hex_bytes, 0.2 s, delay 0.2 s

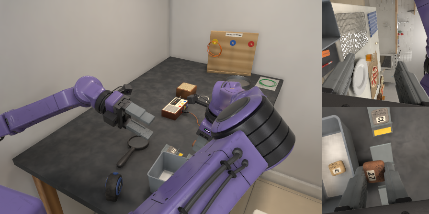R 124 540 640, -26 95 16, 47 -2 88, 30. L -35 406 553, 84 25 -47, 8 -93 -36, 64. Camera 655, 0 53 85, 100 0 0

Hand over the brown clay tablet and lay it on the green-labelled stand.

7F8803807800800800FFF8018067FE80080080051E
